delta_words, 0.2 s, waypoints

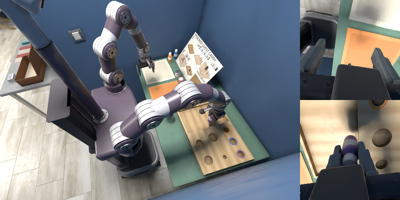R 333 841 400, 10 99 4, 37 1 -93, 32. L -84 791 767, 0 100 0, 96 0 28, 94. Base. Camera 973, -6 84 54, 100 7 0

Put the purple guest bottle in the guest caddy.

R left 2 up 1 near 1 tipaway 0 close 6 L left 2 up 1 near 1 tipaway 0 B509505486
